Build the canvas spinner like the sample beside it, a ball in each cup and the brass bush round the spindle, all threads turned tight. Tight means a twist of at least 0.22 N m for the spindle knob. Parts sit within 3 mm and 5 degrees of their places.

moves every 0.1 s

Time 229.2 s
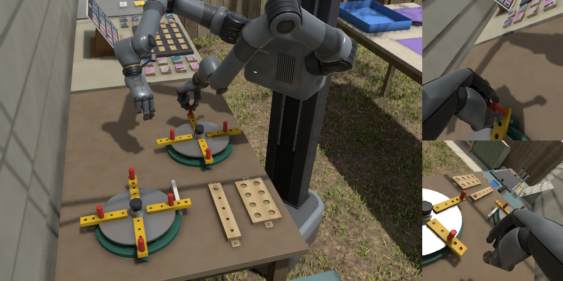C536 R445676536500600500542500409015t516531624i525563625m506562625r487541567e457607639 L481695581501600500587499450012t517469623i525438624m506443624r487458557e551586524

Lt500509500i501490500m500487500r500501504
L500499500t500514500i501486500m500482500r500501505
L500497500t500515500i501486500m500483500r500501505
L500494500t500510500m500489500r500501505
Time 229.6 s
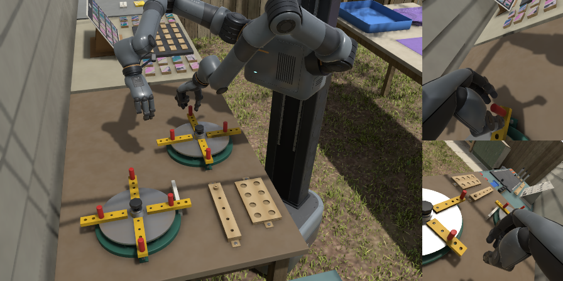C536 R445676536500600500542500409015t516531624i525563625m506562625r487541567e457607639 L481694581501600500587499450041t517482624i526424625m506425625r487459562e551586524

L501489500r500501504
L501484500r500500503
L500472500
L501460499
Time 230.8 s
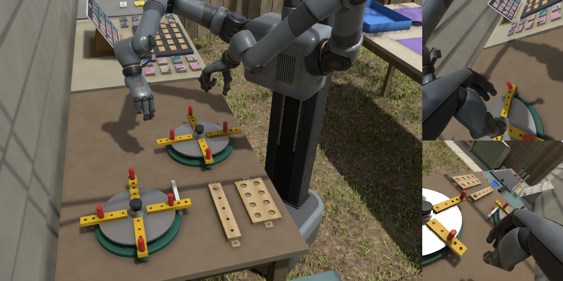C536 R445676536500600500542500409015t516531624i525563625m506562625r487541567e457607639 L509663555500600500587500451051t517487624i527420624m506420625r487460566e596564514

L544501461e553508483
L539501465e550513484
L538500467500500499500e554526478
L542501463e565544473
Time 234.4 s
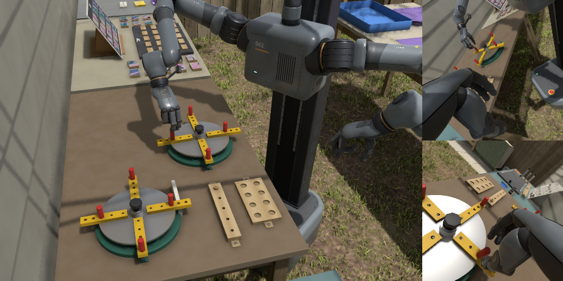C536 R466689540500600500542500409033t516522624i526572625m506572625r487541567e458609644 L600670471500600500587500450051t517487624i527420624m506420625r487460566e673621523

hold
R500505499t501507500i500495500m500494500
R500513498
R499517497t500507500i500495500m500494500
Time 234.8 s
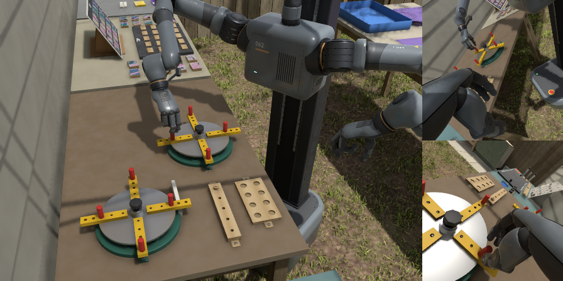C536 R466692540500600500542500409025t517527624i525568625m506568625r487541567e458609643 L600669471500600500587500450051t517487624i527420624m506420625r487460566e673621523

R499515498t500505500i500495500m500494500
R500509500t500505500i500495500m500494500
Rt500505500i500495500m500494500
Rt500505500i500495500m500494500
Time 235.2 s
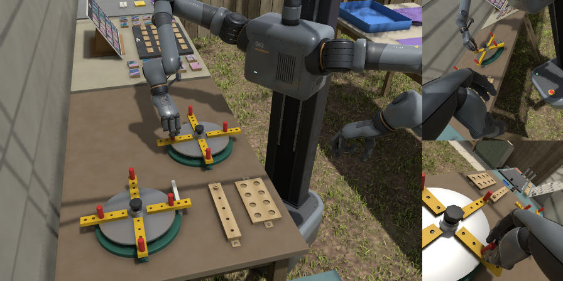C536 R466696540500600500542500409011t517533624i525562625m506560625r487541567e457610641 L600669471500600500587500450051t517487624i527420624m506420625r487460566e673621523

R500500500t500506500i500495500m500494500
Rt500501499i500495500m500499499
Rt500506498i500498499m500497498
Rt501513496i500496498m500495497r500500498
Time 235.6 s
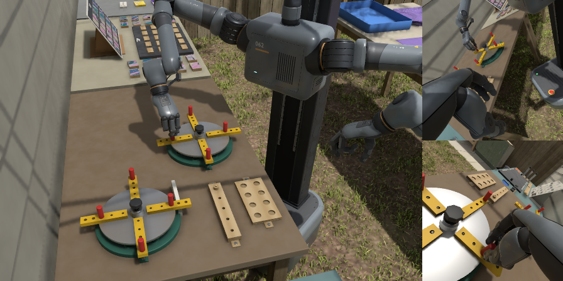C536 R466696540500600500542500409009t517533624i525559625m506558625r487541567e457610641 L600670471500600500587500450051t517487624i527420624m506420625r487460566e673621523

Rt502517495i500495498m500493497r500500497
Rt501513496i500495498m500494497
Rr500500497
Rt501511496r500500497
R500498500
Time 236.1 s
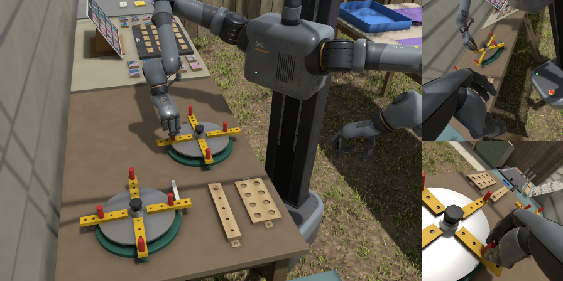C536 R466696540500600500542500409007t517536624i525560624m506558625r487541562e457610641 L600670471500600500587500450051t517487624i527420624m506420625r487460566e673621523

R500497500r500500497
hold
hold
Rm500494498r500501498
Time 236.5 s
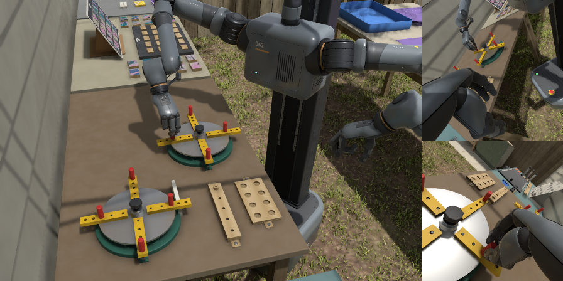C536 R466695540500600500542500409007t517535623i525560624m506558625r487541559e457610642 L600670471500600500587500450051t517487624i527420624m506420625r487460566e673621523

hold
hold
R499500502r500501498
hold
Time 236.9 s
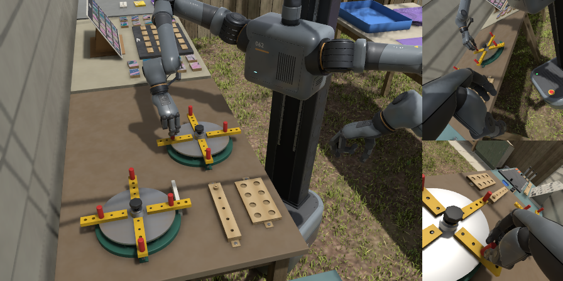C536 R466695540500600500542500409007t517535623i525560624m506558625r487542558e457610642 L600670471500600500587500450051t517487624i527420624m506420625r487460566e673621523

hold
hold
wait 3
R500501500t501506498i500497499m500497498
R500503500t500501500i500499500m500499500
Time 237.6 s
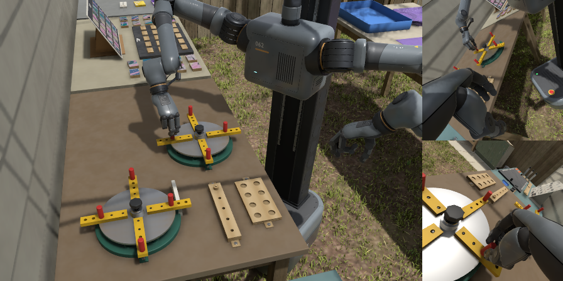C536 R466696540500600500542500409008t517535624i525560624m506558625r486542556e457610642 L600669471500600500587500450051t517487624i527420624m506420625r487460566e673621523

Rt500499500i500501500m500501500
Rt500499500i500502500m500502500
Rt500498500i500503500m500503500
Rt500498500i500503500m500503500
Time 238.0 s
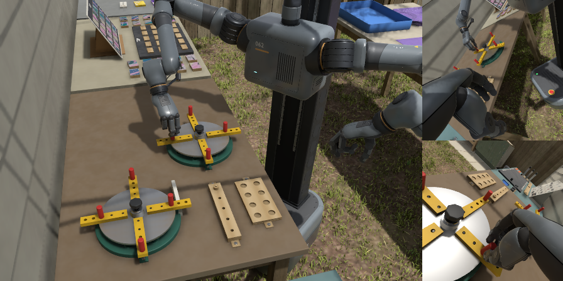C536 R466696540500600500542500409012t517533624i525562625m506560625r486542556e457610642 L600670471500600500587500450051t517487624i527420624m506420625r487460566e673621523

Rt500492500i501508500m500509500r500499504
Rt500489500i501510500m500511500r500498506
R500497500i501507500r500498507
R500493500r500499506
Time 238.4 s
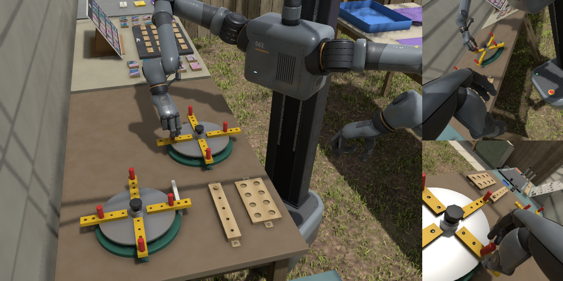C536 R466696540500600500542500409032t517523624i526572625m506571625r487540562e457610642 L600670471500600500587500450051t517487624i527420624m506420625r487460566e673621523

R501488500r500500504
R501483502500498500500r500500503
R503478508500490500500
R506476516501481500500
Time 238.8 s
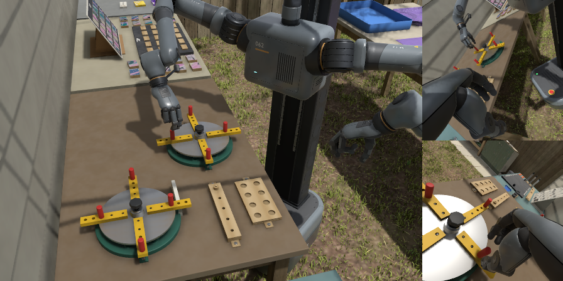C536 R467687542500600500551500414034t517521624i526572625m506572625r487540567e458609645 L600670471500600500587500450051t517487624i527420624m506420625r487460566e673621523

R509482524501473500500
R511490529500466500500
R511496530500464499500
R510498529501464499500e499497496
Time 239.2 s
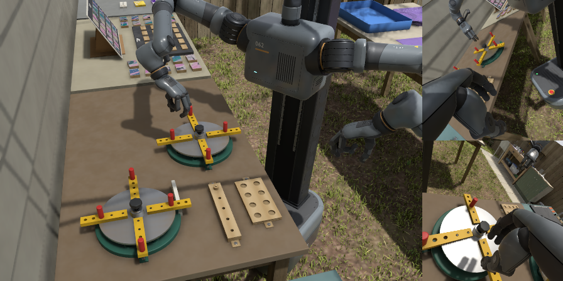C536 R471683555500600499586500449034t517521624i526572625m506572625r487540567e460609648 L600669471500600500587500450051t517487624i527420624m506420625r487460566e673621523

R509499528501463500500
R510500527501463500500
R511502528501464500500
R511502530501464500500
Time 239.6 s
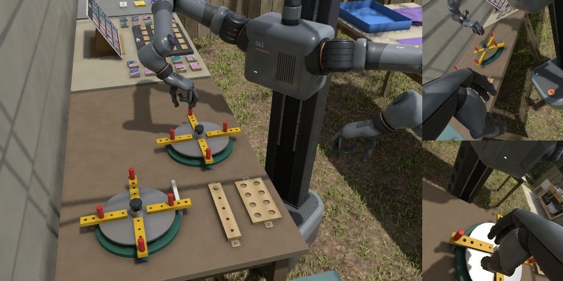C536 R476683567500600499600500501034t517521624i526572625m506572625r487540567e459608646 L600670471500600500587500450051t517487624i527420624m506420625r487460566e673621523

R512504534501464500500
R512507535501466500500
R509513527501478500500
R506516516501490500500
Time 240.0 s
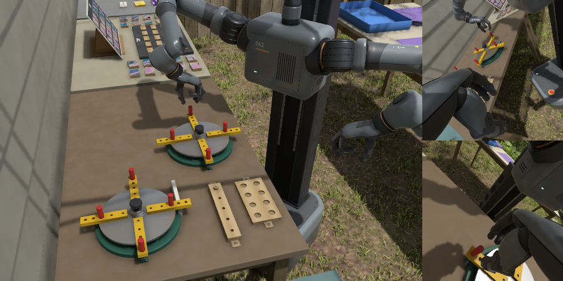C536 R481687579500600499591500541034t517521624i526572625m506572625r487540567e460609648 L600669471500600500587500450051t517487624i527420624m506420625r487460566e673621523

R503511507
R500504502
hold
hold
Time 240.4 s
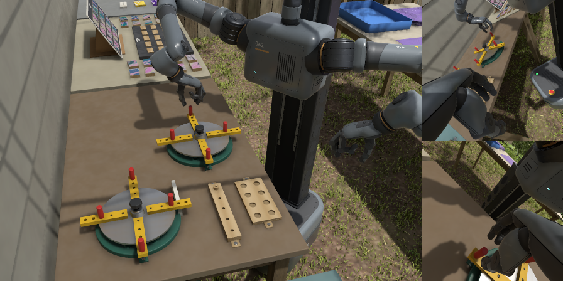C536 R481689580500600500591500542034t517521624i526572625m506572625r487540567e460609648 L600670471500600500587500450051t517487624i527420624m506420625r487460566e673621523

R499509501t500504500i500498500m500496500
R498517501t500506500i500495500m500494500
R499517500t500506500m500494500
R500512500t500505500i500495500m500494499e498500493
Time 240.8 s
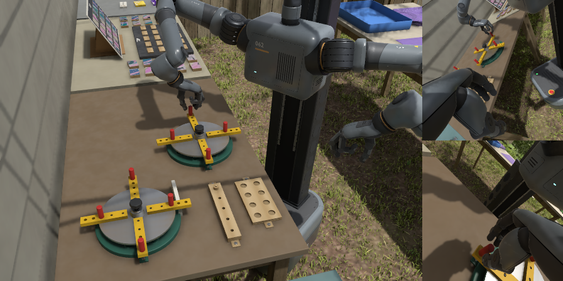C536 R481695581501600500591499542023t517527624i525568625m506566625r487540567e458611646 L600670471500600500587500450051t517487624i527420624m506420625r487460566e673621523

R500505500500499501500t500504500i500495500m500494500
Rt500505500i500495500m500494500
R500500501500500500500t500505500i500495500m500495500
Rt500505500i500495500m500494500
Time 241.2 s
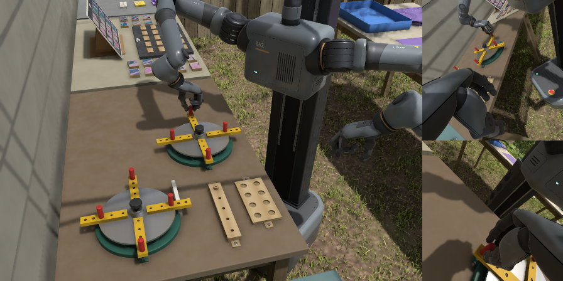C536 R481696581500600500591500543011t517533624i525562625m506559625r487540567e458610645 L600670471500600500587500450051t517487624i527420624m506420625r487460566e673621523

Rt500505500i500495500m500494500
Rt500501500m500497500
Rt501507498i500498499m500498498r500500499
Rt501513496i500496498m500496497r500500497
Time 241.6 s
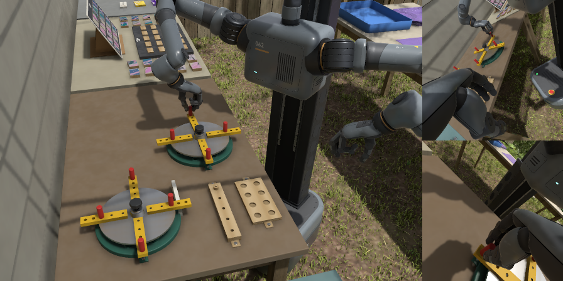C536 R481696581500600500591500542008t517534624i525560625m506557625r487540566e458610646 L600670471500600500587500450051t517487624i527420624m506420625r487460566e673621523

Rt502518493i499493497m500494496
Rt502516494r500500497
R500499500i499491497m500492497r500500497
R500497500r500500497
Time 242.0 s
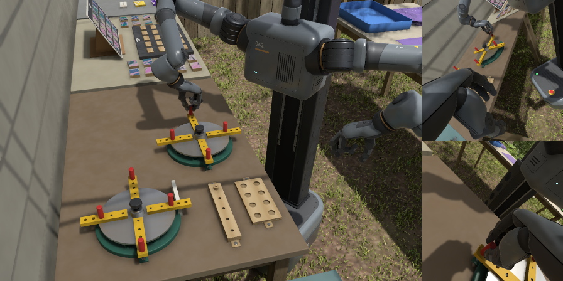C536 R480695581500600500591500542006t517536623i525560625m506557625r487540562e458610646 L600670471500600500587500450051t517487624i527420624m506420625r487460566e673621523

Rr500500497
hold
Rr500501497
hold
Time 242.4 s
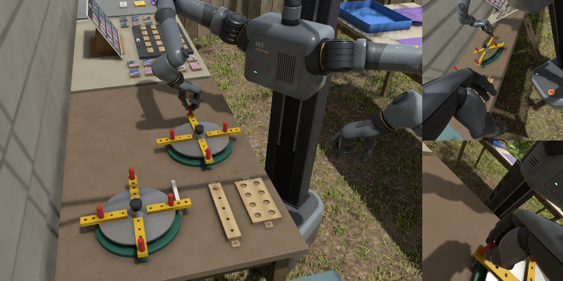C536 R480695581500600500591500542006t517536623i525560625m506556625r487541559e458610646 L600670471500600500587500450051t517487624i527420624m506420625r487460566e673621523

hold
R503500501r500501499
R505500501
hold
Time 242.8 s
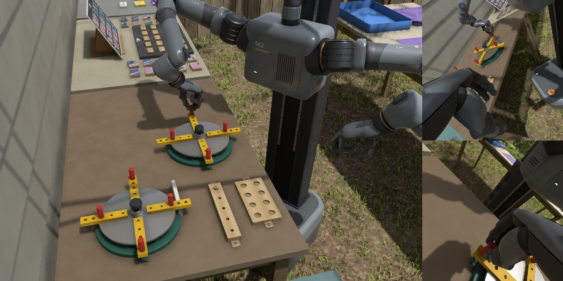C536 R482695581500600500591500542006t517535623i525560625m506556625r487542557e458610646 L600669471500600500587500450051t517487624i527420624m506420625r487460566e673621523

hold
hold
R499500500
hold
hold
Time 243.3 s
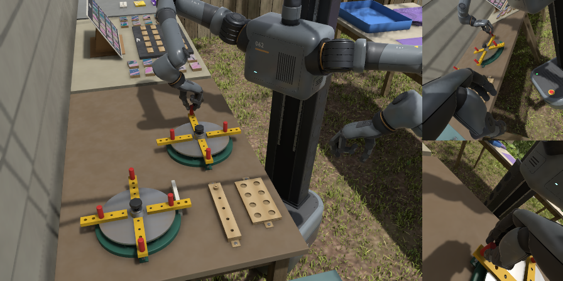C536 R481695581500600500591500542006t517535623i525560625m506556625r487542557e458610646 L600670471500600500587500450051t517487624i527420624m506420625r487460566e673621523

hold
R500501500t501508498i500495499m500496498
R500502500t501500500i500499500m500499500
R500502500t500499500i500501500m500501500
Rt500499500i500502500m500502500
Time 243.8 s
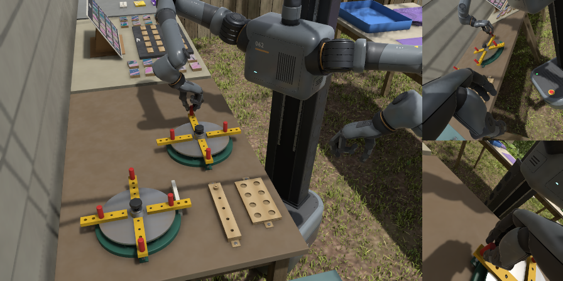C536 R481696581500600500591500542010t517533624i525561625m506557625r487542557e458610646 L600670471500600500587500450051t517487624i527420624m506420625r487460566e673621523

Rt500499500i500503500m500503500
Rt500498500i500503500m500503500
Rt500492500i501508500m500511500r500499503
Rt500486500i501512500m500515500r500499505
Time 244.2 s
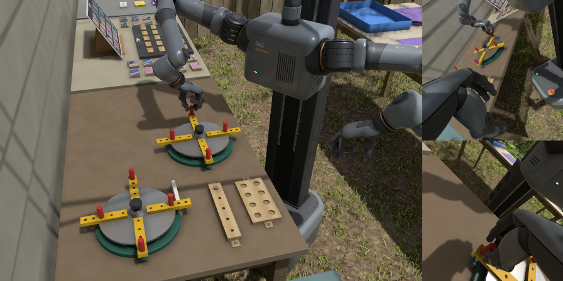C536 R481696581500600500591500542021t517528624i525568625m506565625r487541559e458610646 L600670471500600500587500450051t517487624i527420624m506420625r487460566e673621523

R500497501t500483500i502516500m500518500r500498506
R500493501i501510500r500499506
R500488500
R500482500500501500500r500500503
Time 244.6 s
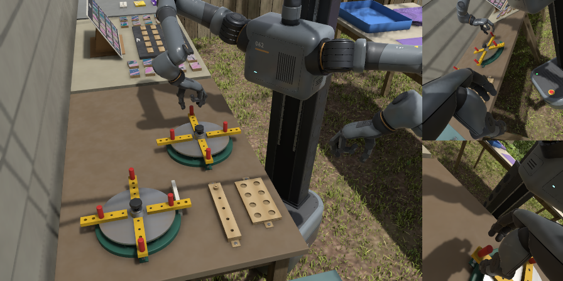C536 R481692581500600500591500542049t517514624i527580625m506580625r487540566e459610647 L600670471500600500587500450051t517487624i527420624m506420625r487460566e673621523

R499470500500506500500
R496460502500511500500
R483457509500519500500
R468460516500526499500
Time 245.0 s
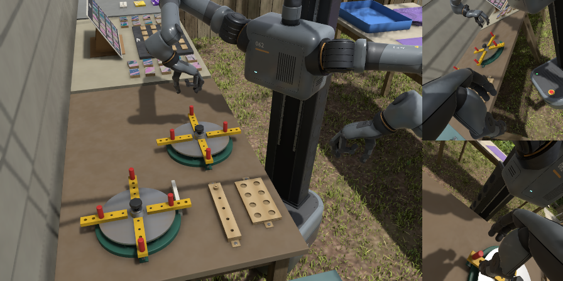C536 R476675583499600500598501521050t517514624i527580625m506580625r487540567e465607656 L601670471500600500587500450051t517487624i527420624m506420625r487460566e673621523

R455474521500526499500
R449488522501523500500
R457497519501516500500
R470500513500507500500
